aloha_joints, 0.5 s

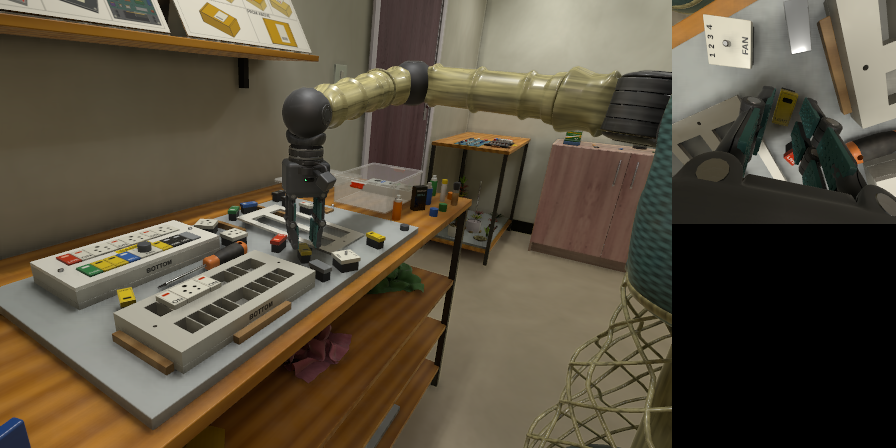R joints 97 61 78 109 91 83 -45, 701 -330 849, 0 0 -100, 100 5 0, 31. Torso joints 568. Base. Camera 841 389 1138, -26 -91 -34, -97 25 5
[1.688, 1.058, 1.354, 1.900, 1.590, 1.447, -0.785, 0.28, 0.568, 0.000, 0.000, 0.000]

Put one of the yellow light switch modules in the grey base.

[1.676, 1.057, 1.343, 1.900, 1.577, 1.429, -0.782, 0.28, 0.568, 0.000, 0.000, 0.000]
